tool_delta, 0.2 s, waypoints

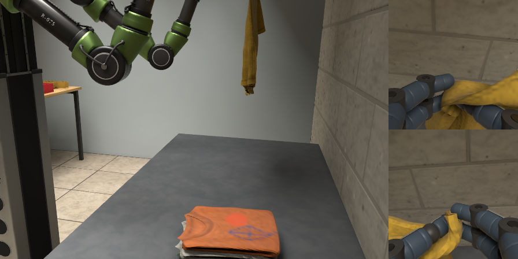R 140 -170 929, 92 35 -16, -17 0 -98, 0, tips 0 -7 143, 12 6 145, -12 7 145. L 210 -169 1258, 91 34 -23, -24 0 -97, 0, tips 0 4 141, 12 -8 144, -12 -8 144. Base. Camera 1268, 0 26 97, 100 -1 0

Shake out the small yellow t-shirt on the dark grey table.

R469499497500501500500t500516492i500488495m500486494 L479500493501500500500t500488494i500511495m500511495
